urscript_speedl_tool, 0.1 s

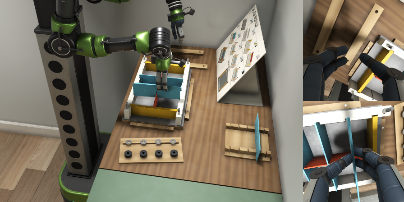R 44 848 1094, 1 99 -13, -20 -13 -97, 0, tips 0 -7 144, 12 6 146, -12 7 146. L 125 823 1434, 12 99 8, 26 4 -97, 22, tips 0 20 145, 12 -19 146, -12 -19 146. Base. Camera 1833, 0 64 76, 100 0 0

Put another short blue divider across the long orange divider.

speedl(in_tool([-0.005, 0.005, 0.037, 0.00, 0.00, 0.00]), a=5) # right
rq_move(254) # right
set_thumb([0.000, 0.000, 0.000]) # right
set_index([0.000, 0.000, 0.000]) # right
set_middle([0.000, 0.000, 0.000]) # right
speedl(in_tool([0.000, 0.000, 0.000, 0.00, 0.00, 0.00]), a=5) # left
rq_move(211) # left
set_thumb([0.000, 0.000, 0.000]) # left
set_index([0.000, 0.000, 0.000]) # left
set_middle([0.000, 0.000, 0.000]) # left
set_base([0.000, 0.000, 0.00])
